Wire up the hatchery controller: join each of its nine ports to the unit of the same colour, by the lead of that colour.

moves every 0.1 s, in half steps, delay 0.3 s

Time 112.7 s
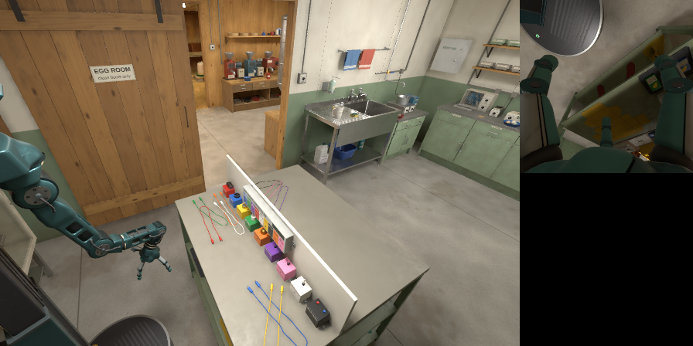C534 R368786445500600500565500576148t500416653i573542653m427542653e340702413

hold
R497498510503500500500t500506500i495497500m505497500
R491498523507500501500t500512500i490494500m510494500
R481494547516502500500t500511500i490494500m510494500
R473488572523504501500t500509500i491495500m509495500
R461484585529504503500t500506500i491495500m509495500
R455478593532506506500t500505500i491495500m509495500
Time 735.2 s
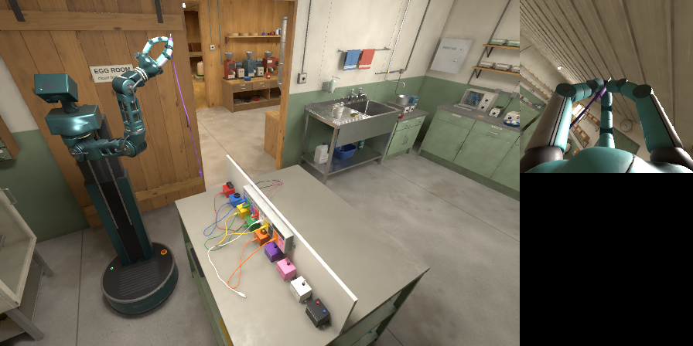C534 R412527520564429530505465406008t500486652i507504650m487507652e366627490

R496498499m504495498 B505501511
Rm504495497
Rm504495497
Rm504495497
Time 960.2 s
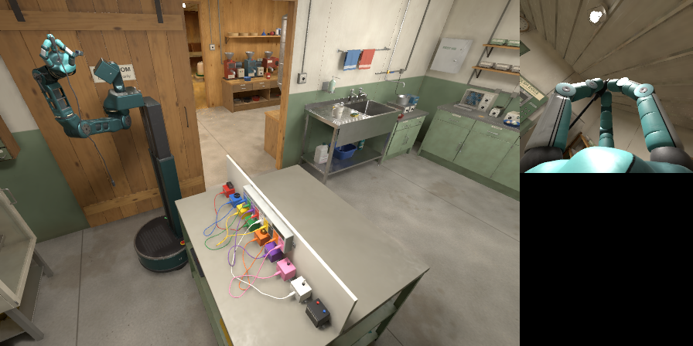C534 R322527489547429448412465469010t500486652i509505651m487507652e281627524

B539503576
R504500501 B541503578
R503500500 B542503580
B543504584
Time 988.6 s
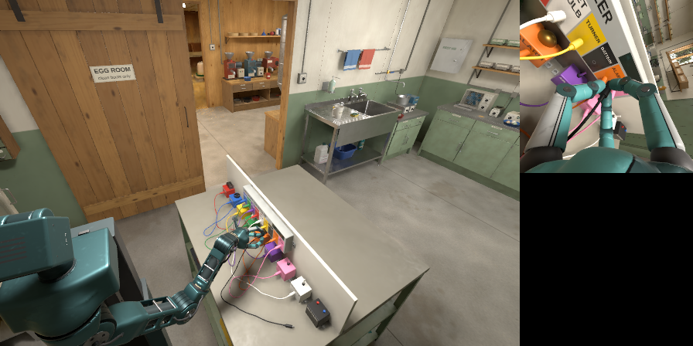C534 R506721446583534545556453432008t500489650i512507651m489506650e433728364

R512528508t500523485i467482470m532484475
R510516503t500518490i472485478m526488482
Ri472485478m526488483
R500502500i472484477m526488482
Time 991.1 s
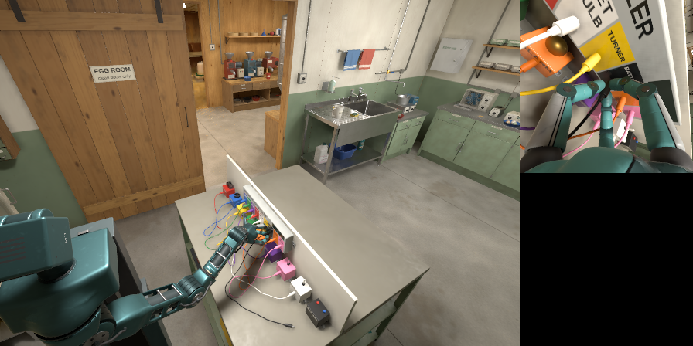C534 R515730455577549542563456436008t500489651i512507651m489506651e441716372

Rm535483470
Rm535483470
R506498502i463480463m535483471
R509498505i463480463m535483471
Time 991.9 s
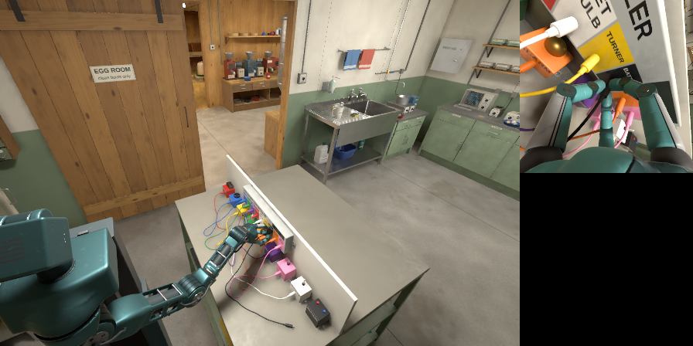C534 R515730455577549542563456436008t500489650i512507651m489506650e441715372

Ri463480462m535483471
Ri463480462m535483471
Rt500528480i466480468m535480468
hold
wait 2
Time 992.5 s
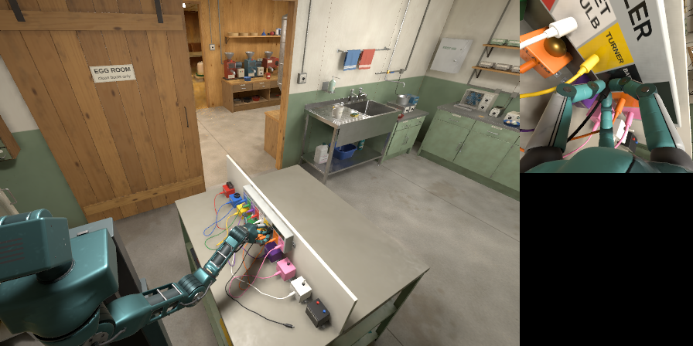C534 R515730455577549542563456436008t500489650i512507651m489506650e441715372

R510500503502498494500
R512502505506496490500
R516502506506498490500
R518500507505498491500
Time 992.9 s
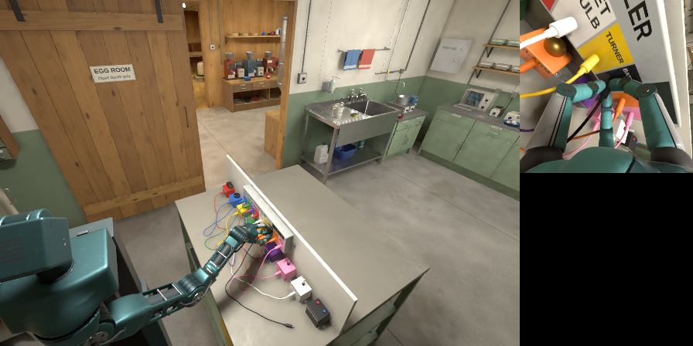C534 R515730455577549542563456436007t500489650i512507651m490506650e441715372

R519500508505498491500
R521500510506498490500
R524500512506498490500
R526500512505498491500
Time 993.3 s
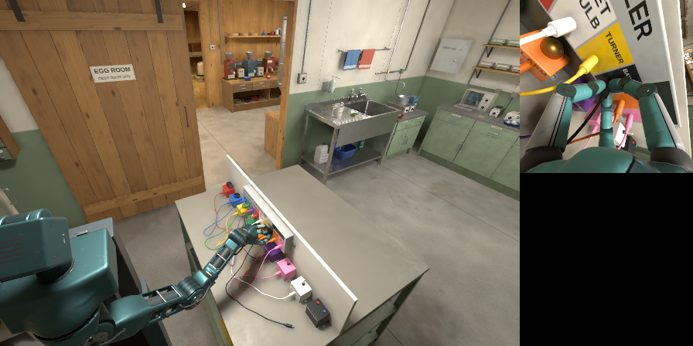C534 R516730455579542545561454435007t500489650i512507651m490506650e441718371

hold
R525498514
hold
hold
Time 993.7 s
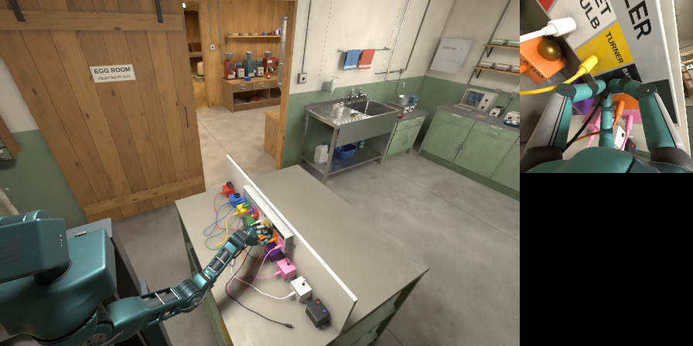C534 R517730455580537547560454435007t500490650i511506650m490506650e440719370

hold
R516498509
R509498505
R504498501
R503498500t500527481i467481470m534480469
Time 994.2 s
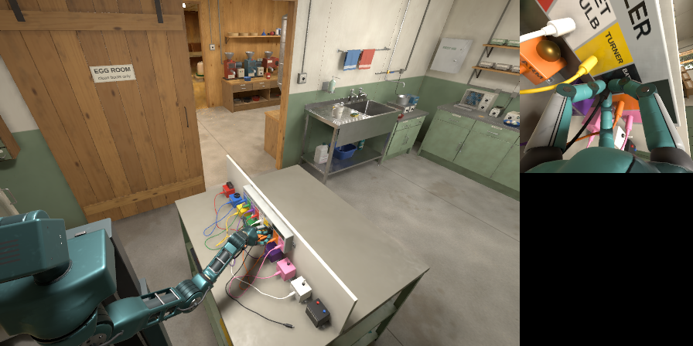C534 R517730455580536547559453434007t500490650i511506650m490506650e440720369

R503498500t500520488i474485480m527485480
Rt500504498i491495495m509495495
Rt500492502i505503501m495503502
Rt500490502i507504502m493504502
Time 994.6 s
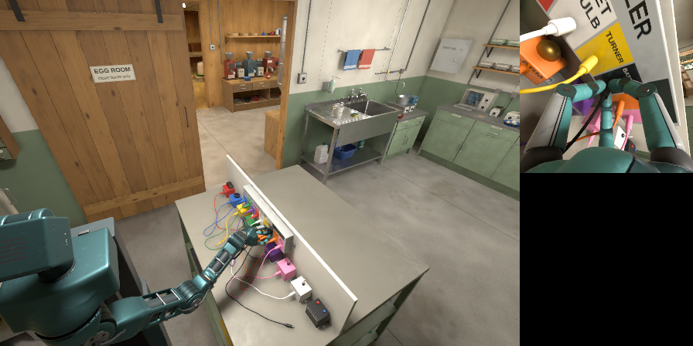C534 R516730455580536547559453434007t500490650i511506650m490506650e439721369

Rt500490502i507504502m492504502
R502500501t500493502i508505504m493504502
Rt500496501i509505504
Ri510506504m496502501
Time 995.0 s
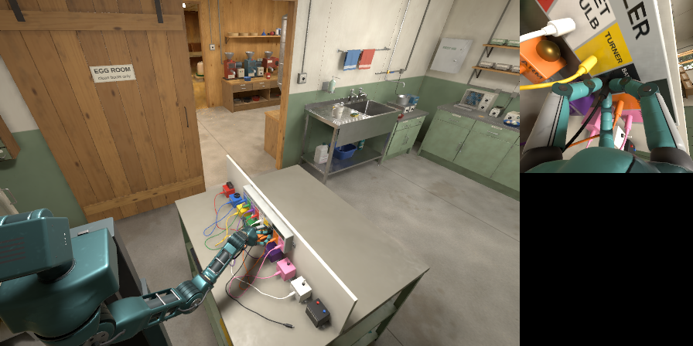C534 R516730455580536547559453434018t500480652i512507650m484509652e439721369

Ri510506504
Rt500501500i511506505
Ri511507505m499500500
Rt500502500i512507505
Ri512507505m501500500
R504498501t500499500i515509505m499500500
R500492497i516509505
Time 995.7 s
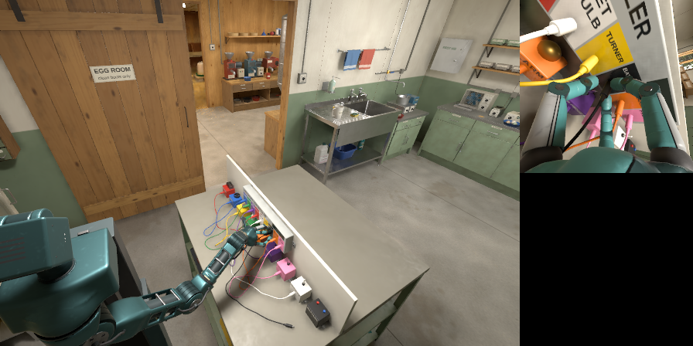C534 R516730455580536547559453434025t500478653i514508651m480512653e439721369

R494486495t500499499i516509505
R483476489i515508504
R472468481
R461464475i503502501
R458462466500502500500i492495498m501500500
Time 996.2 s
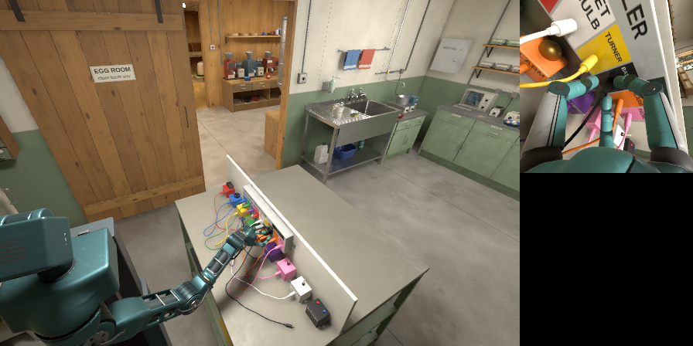C534 R515729454580536547559453434031t500477652i523513654m480512653e438722368

R465466452499508502500i489494497
R481476436499516504500
R503486419499524507500
R521496405499530510500i498499499
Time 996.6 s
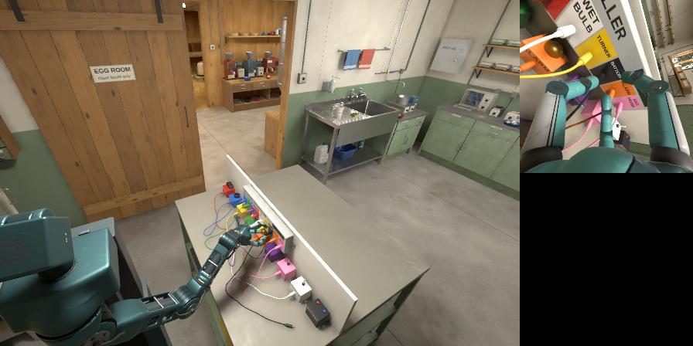C534 R507721448581536547559453434034t500477652i526515655m480512653e434727365

R533498399499532510500
R540500398499534510500
R543498397498536512500
R542500399498536512500
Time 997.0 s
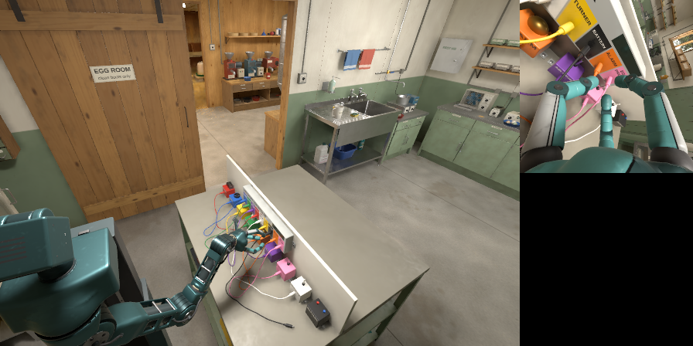C534 R509719430586541531549456424029t500477652i520512653m480511653e434730360

R543500400499534510500
R543502400498534509500
R538508403497532510500
R530518410499530510500
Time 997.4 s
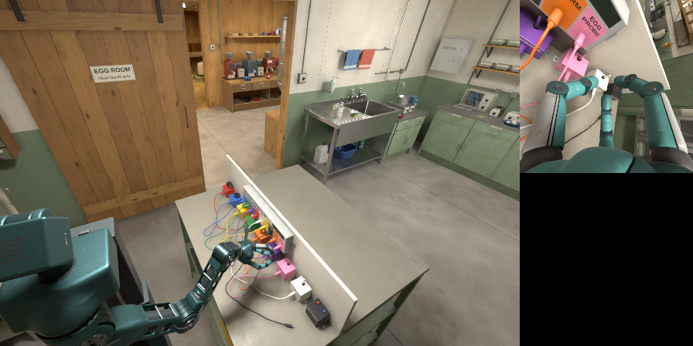C534 R518719407587548509532459415029t500477652i520511652m480511653e438730355

R512544424499524507500
R496568436499518504500
R484586445499514504500
R479594451500512503500
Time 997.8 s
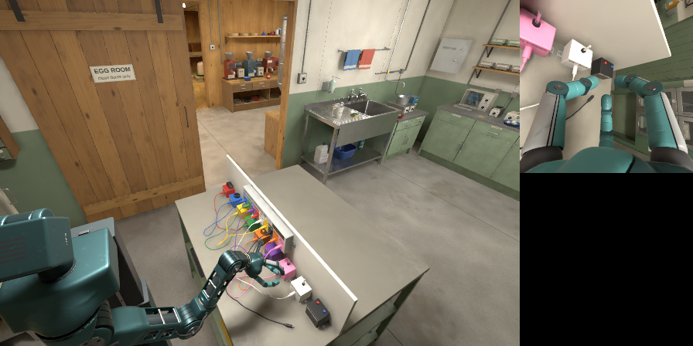C534 R525722387584554490515460410029t500477652i520511652m480511653e441732350

R476598454500510503500
R477594456499508502500
R480578462499506502500
R485558471499506502500
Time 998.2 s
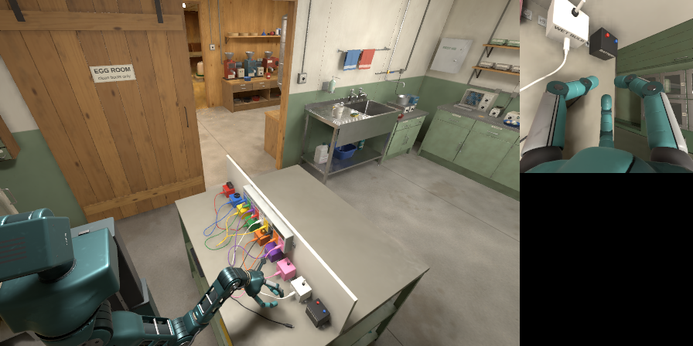C534 R522741375580556481507460409029t500477652i520511652m480511653e430741341

R492532485
hold
hold
hold
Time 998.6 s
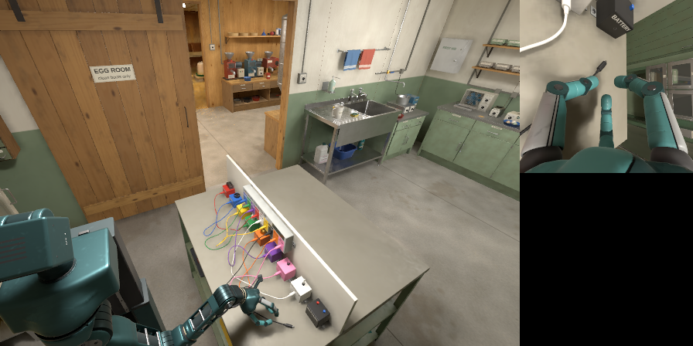C534 R518755368579557477503459409029t500477652i520511652m480511653e422745335

R500500500
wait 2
R511504499
R525506498
R542510497502498501500
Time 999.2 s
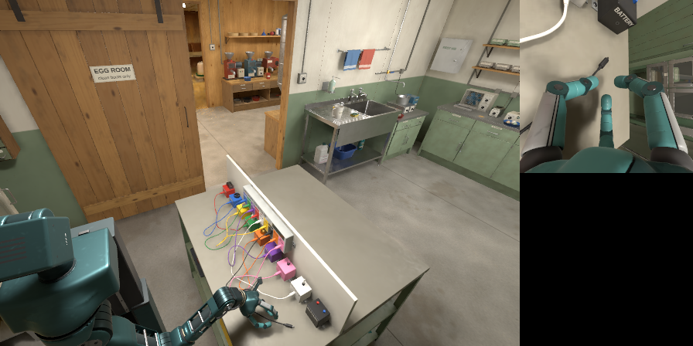C534 R518756368579557477503459409029t500477652i520511652m480511653e422745335

R555516494
R559520492500496500500
R553522493
R539522494
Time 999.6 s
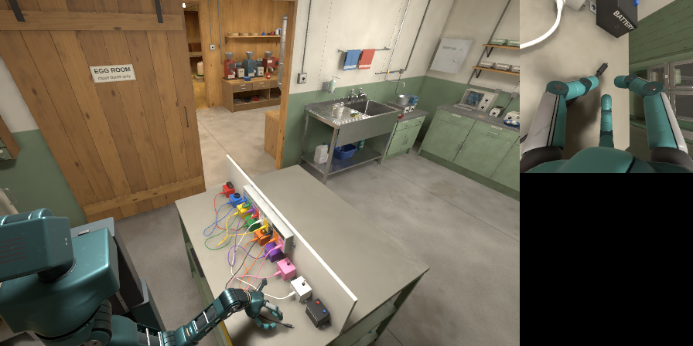C534 R526758367579558478504459409029t500477652i520511652m480511653e427743336

R525520495
R513516498
R507510498
R503510500
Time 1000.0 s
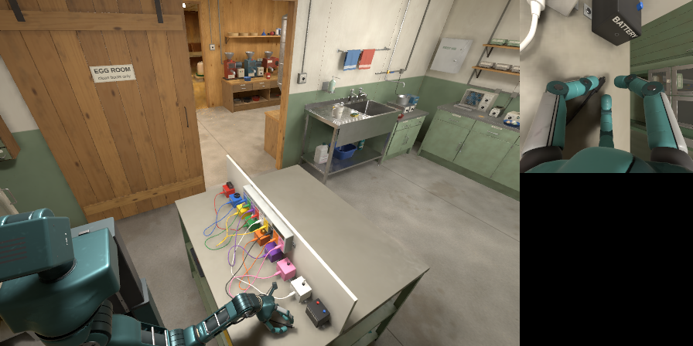C534 R535763366579558479505459409029t500477652i520511652m480511653e433741336

R500512500t500502500i498499500m503498499
R500512500t500507500i493496500m508495499
R498510499t500511501i490494500m509495500
R498510499t500502499i496498498m504498498
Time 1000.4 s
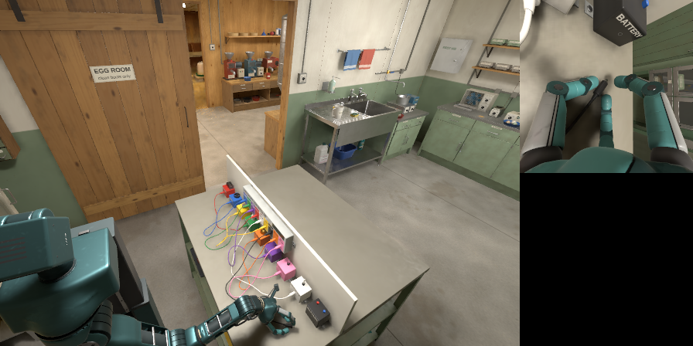C534 R536765366579557479505459409029t500477652i520511652m480511653e433741336

Rt500501499i496498498m504498498
R500508500t500503498i496497498m506496497
Rt500504500m506497499
R498504499
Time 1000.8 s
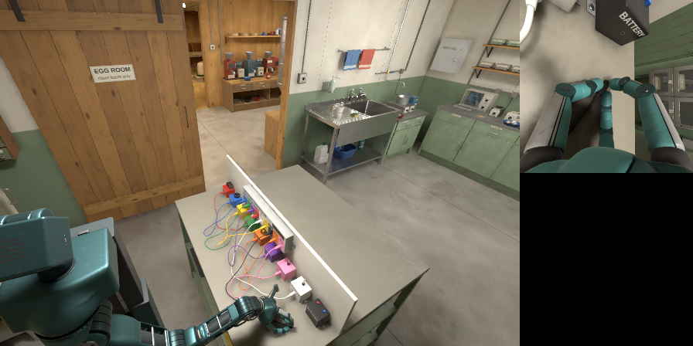C534 R536766366579557479505459409013t500485652i512507651m487508652e433741336

hold
R501504498
hold
hold
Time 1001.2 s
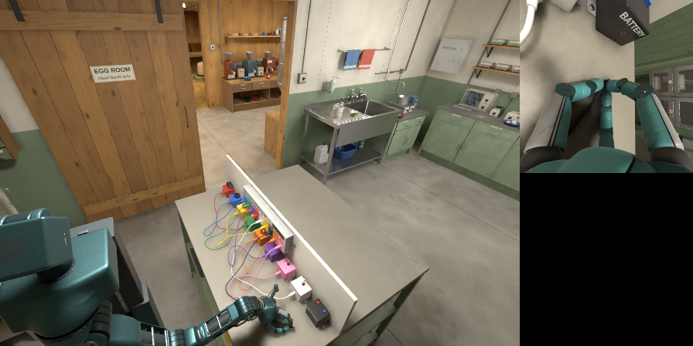C534 R536766366579557479505459409008t500486652i508505650m488507653e433741336

R500500497t500504498i499499500m506496497
R501498498
R501494498t500503498i499500500m506497497
R500490500t500503499i501501500m505497498
R500486500
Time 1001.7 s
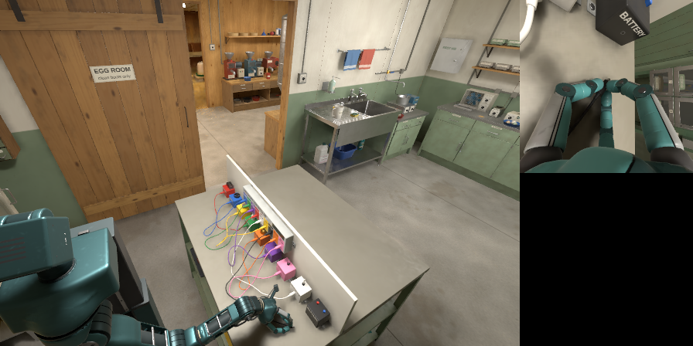C534 R536766366579558479505459409008t500486652i507504650m488507653e433741336

R500484500
R500482500
R500478500
R500466500
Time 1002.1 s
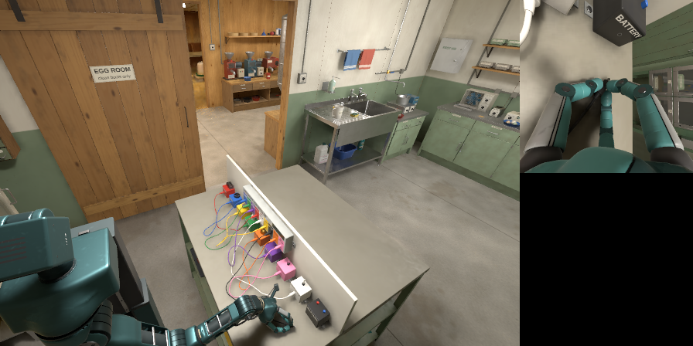C534 R536764366579557479505459409009t500485653i508505650m488507653e433741336

R500454500500498500500
R502448501500494500500
R506452502500490500500
R513466503500480500500
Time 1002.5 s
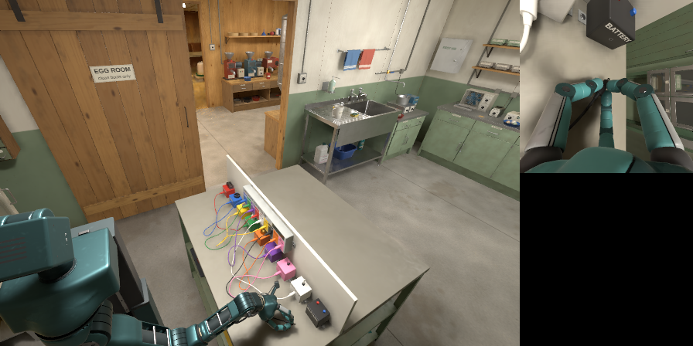C534 R536757366579557479506459409009t500485653i508505650m488507653e435740337

R517480504500470500500
R520488507500466500500
R522494508500464500500
R522494508500462500500
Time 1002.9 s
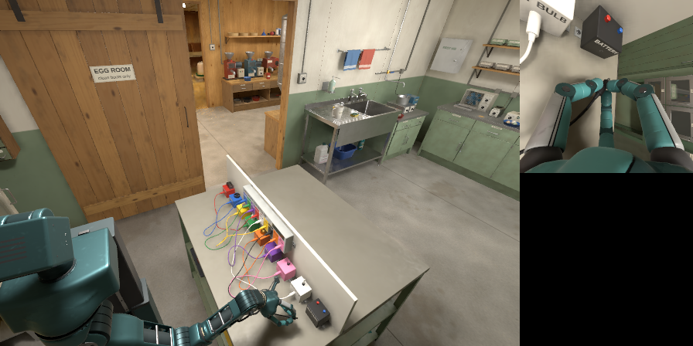C534 R539749367581557491518459411009t500485653i508505650m488507653e439738336

R523494507500462500500
R523494507500462500500
R523496507502462501500
R522494508502464501500
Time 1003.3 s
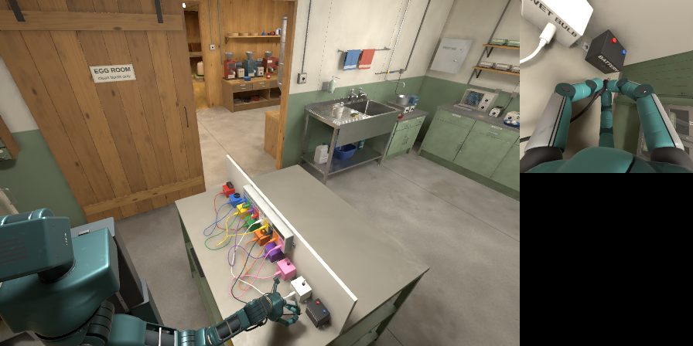C534 R543748369581557513542459419009t500485653i508505650m488507653e445734332

R520494507500466500500
R515496505500474500500
R509496502500482500500
R504498501
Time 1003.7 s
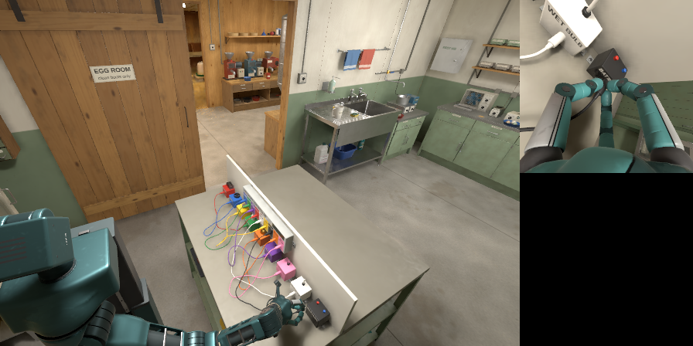C534 R548747372575557534562459433009t500485653i508505650m488507653e454728329

hold
Rm504496497
Rm504496497
Rm504496498
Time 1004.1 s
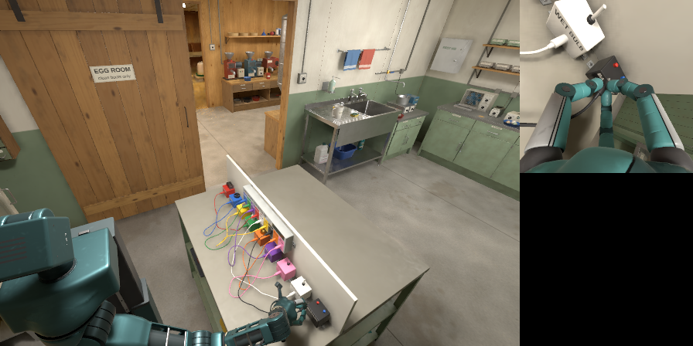C534 R549746372572557540567459438009t500485653i508505650m488507653e457725329

Rm504496498
Rm504496498
Rm504496498
Rm504496498
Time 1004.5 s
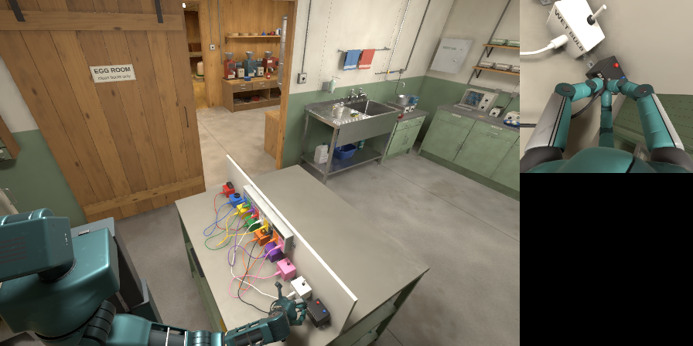C534 R549746372572557540567459438009t500485653i508505650m488507653e457725329

R507502504m504496498
R515504507m504496498
R524504512m504496498
R530506515m504496498
R530508515m504496497
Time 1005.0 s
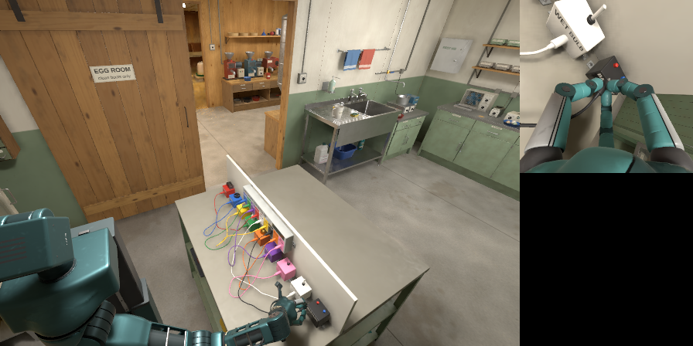C534 R550747373572557540567459438009t500485653i508505650m488507653e458724329

R524512512m504496497
R515510507m503496498
R507506504m503496498
R502506501m503496498
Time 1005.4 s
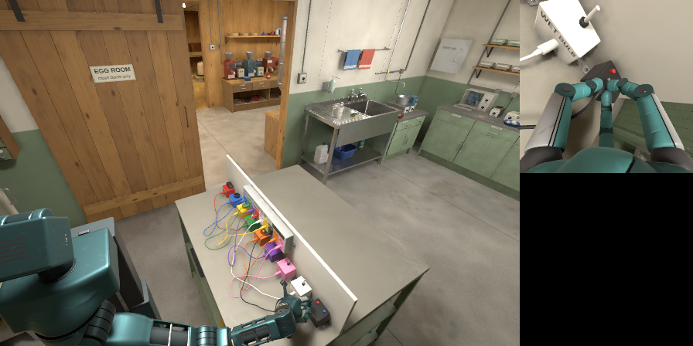C534 R556748376572557540567459438009t500485653i508505650m488507653e462718331

R500508500m503496498
R500510500m503496498
R500510500m503496498
Rm503496498
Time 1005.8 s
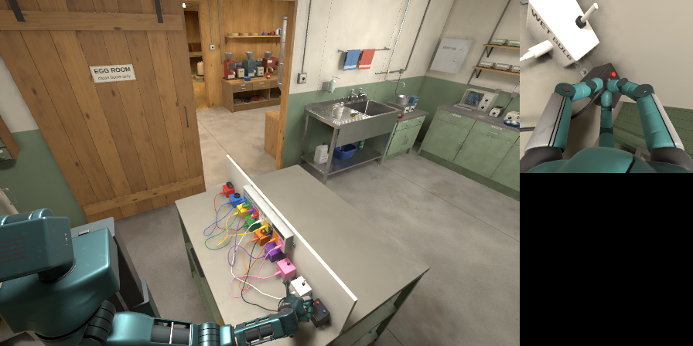C534 R557750377572557540567459438009t500485653i508505650m488507653e463717331

Rm503496498
Rm504495498
R498506499t500502499m503497498
R497510497t500501500m501499500
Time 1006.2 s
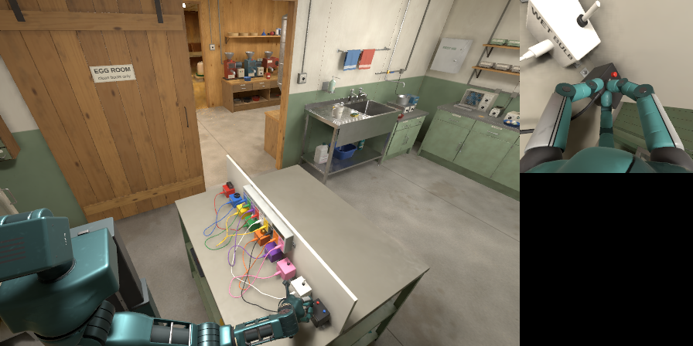C534 R557751377572557540567459438009t500486652i508505650m488507653e463717331

R495512496t500499500m499500500
R494514495t500498500i501501500m499501500
R491518495t500497500i502501500m498501500
R493518496497500503500t500497500i503502500m497501500
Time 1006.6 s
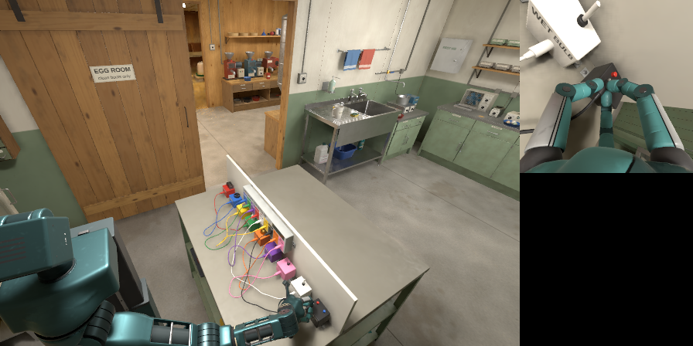C534 R557751377572556540567459438009t500486652i508505650m487507653e463718331

R497512497
Rm497502501
hold
Ri497498498
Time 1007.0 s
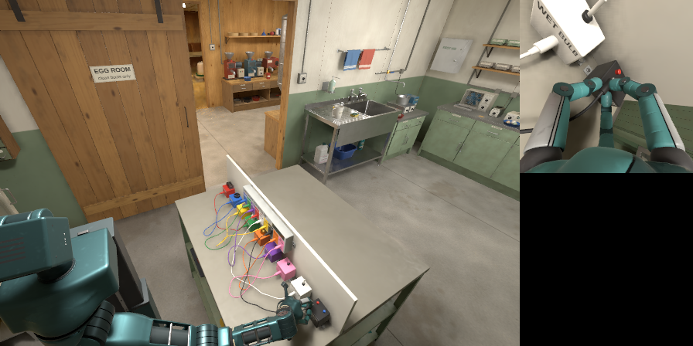C534 R556753376572557539567459438015t500483652i513507651m487508652e462719331

Rm501500500
Ri496498498
hold
Ri495497499
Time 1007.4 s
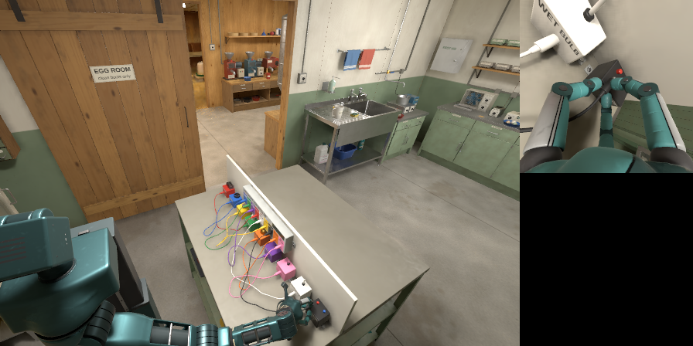C534 R556753376572557539567459438018t500483652i514508651m484509653e462719331

hold
Rt500502500i502501501m503498499
R500504500t500504500i503502501m505497499
R500502500m505497500
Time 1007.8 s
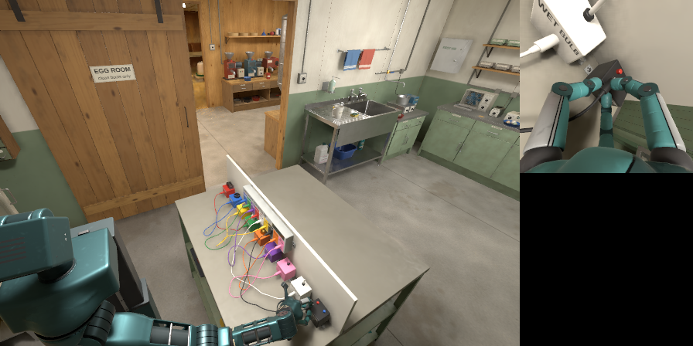C534 R556753376572557539567459438017t500483652i513508651m485509653e462719331

Rt500504500
R500498500t500499500m504498500
R500496500t500503498i496498498m504497497
R500494500t500509495i489493494m512493492
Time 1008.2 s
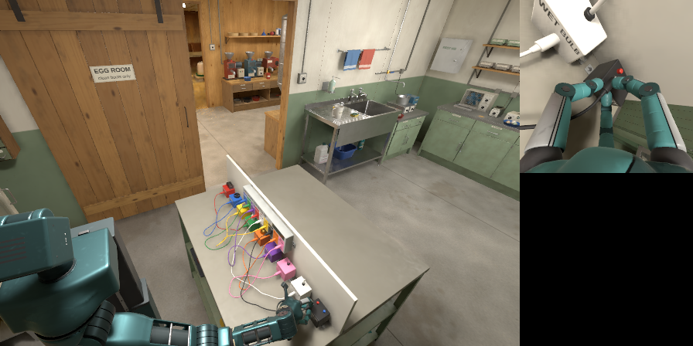C534 R556753376572558539567459438014t500486652i516509652m488507653e462719331

R496494499t500515492i482490490m518490488
R491492495t500515492i483490490m517490488
R481488489t500512494i487492492m514492491
R472486484t500509496i490494495m511493494
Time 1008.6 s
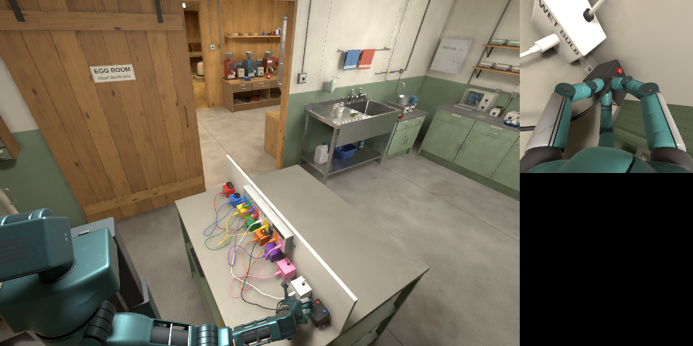C534 R555752376572558539567459438009t500487651i513508651m491505651e461720331

R464492480
R460496479
R473500485i490493494m511493493
hold
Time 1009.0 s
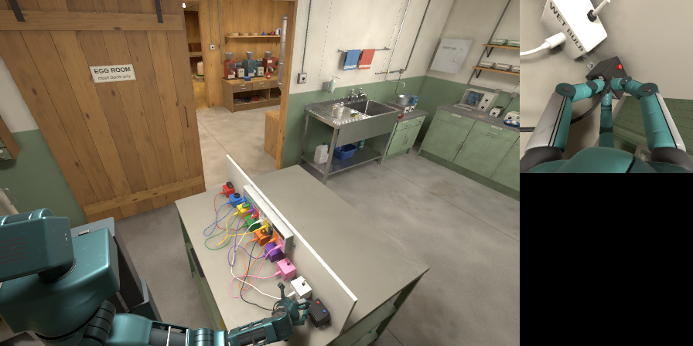C534 R551750373572558539567459438009t500487651i513508651m491505651e459723330

R500500500
hold
R500502500501500498500t500512494i487491492m514491491
R502518494505500491500t500519489i478486485m522486483
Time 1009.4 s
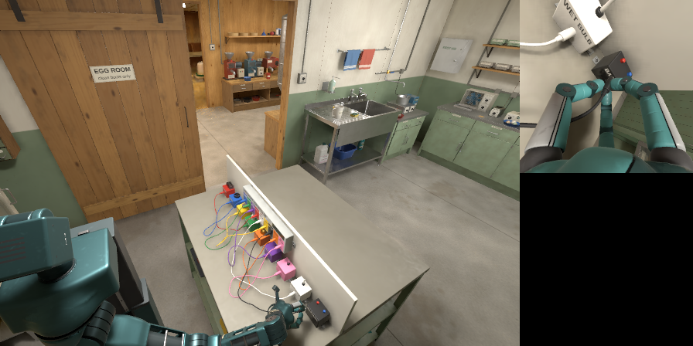C534 R547750371572558539567459438009t500487651i513508651m491505651e454727328

R506536487510500482500t500522487i475485482m525484480
R508546481512500476500i475485482m525484480
R508546478514500475500t500521487i476485482m525484480
R507544482512500476500i476485482m525484480
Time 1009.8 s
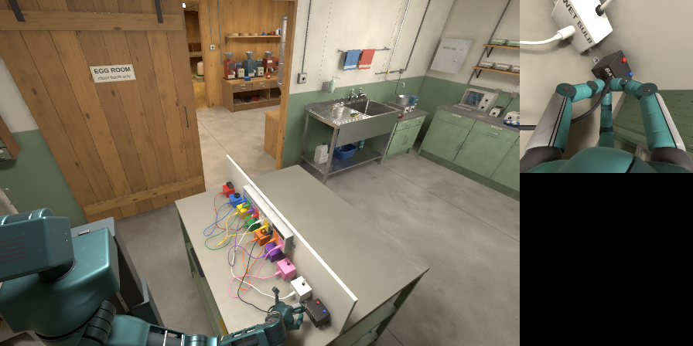C534 R548753370575552541564457436007t500488651i513507651m492505651e452730326

R506538484510500479500i476485482m525484480
R503524490506500487500i476485482m525484480
Rt500521487i474485481m526485479
hold
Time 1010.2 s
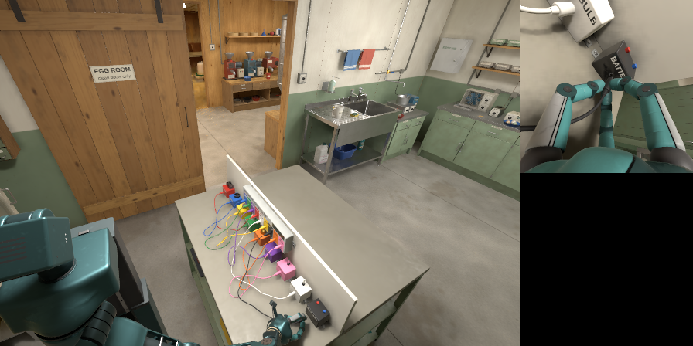C534 R549762366582534545557453433007t500488651i513507651m492505651e446735323

hold
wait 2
R505498504499500502500
R509498505499500504500
R512500508498500506500
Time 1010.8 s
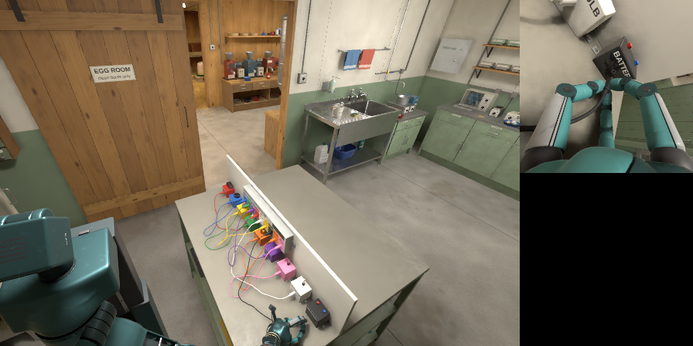C534 R550763365583532546556453432007t500488651i512507651m492505651e446735323

R515500507496500507500
R516498509
R515500507
R510500506499500502500
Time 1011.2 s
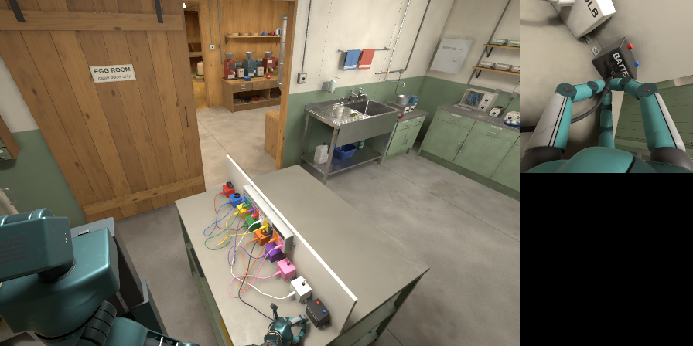C534 R552763367582535545557453433007t500488651i512507651m492505651e449732324

R509500505
R509500505t500523486i472484479m528484477
R510500506t500526483i469482475m531482473
Rt500529480i466481470m534480468
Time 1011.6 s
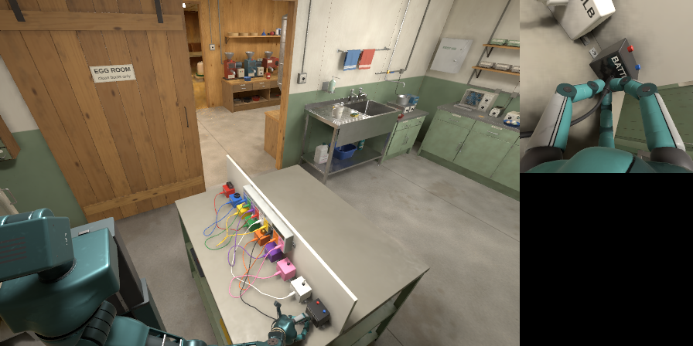C534 R554763368581537545558454433007t500488651i512507651m492505651e452730324

Rt500530479i465480469m535480466
R507502501500500500500i465480468
hold
hold
